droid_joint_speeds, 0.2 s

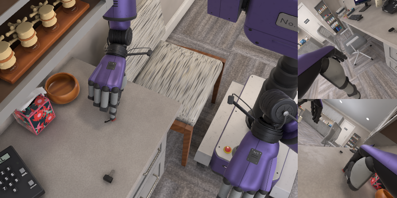R joints -9 127 -34 127 112 41 -8, 659 -593 20, 49 14 -86, 83 24 51, 0, tips 37 78 140, 30 86 219, 11 76 130, -18 70 116, -39 68 104. L joints 73 3 -54 102 26 -114 62, 762 -48 106, 0 0 -100, -100 0 0, 168, tips 26 19 216, 37 -182 218, 7 -183 219, -22 -184 213, -49 -181 180. Torso joints 297. Camera 1286 -82 1214, -52 -28 -81, -47 88 0

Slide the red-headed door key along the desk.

[0.12, 0.03, -0.21, 0.11, -0.08, 0.09, -0.01, 1.00, 0.000, 0.000, 0.000, 0.000, 0.000, 0.000, 0.000, 0.000, 0.000, 0.000, 0.000, 0.000, 0.000, 0.000, 0.000, 0.00, 0.00, 0.00, 0.00, 0.00, 0.00, 0.00, 0.00, 0.000, 0.000, 0.000, 0.000, 0.000, 0.000, 0.000, 0.000, 0.000, 0.000, 0.000, 0.000, 0.000, 0.000, 0.000, 0.000]
